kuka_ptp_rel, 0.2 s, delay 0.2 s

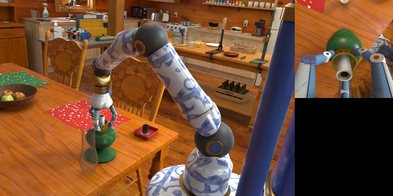R joints -16 35 -37 97 25 57 165, 530 -91 144, 0 1 -100, -96 27 1, 53, tips 0 -34 146, 33 14 146, -26 21 146. Torso joints 498. Base. Camera -32 684 654, 39 -84 -37, -89 -45 8

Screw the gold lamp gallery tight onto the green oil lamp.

PTP_REL {A1 0.01, A2 -0.01, A3 0.05, A4 0.00, A5 -0.04, A6 -0.02, A7 0.05}
GRIP(37.6)
SET_thumb({thumb_x 0.0, thumb_y -7.3, thumb_z 2.5})
SET_index({index_x 13.0, index_y 1.7, index_z 4.8})
SET_middle({middle_x -7.5, middle_y 9.3, middle_z 3.7})
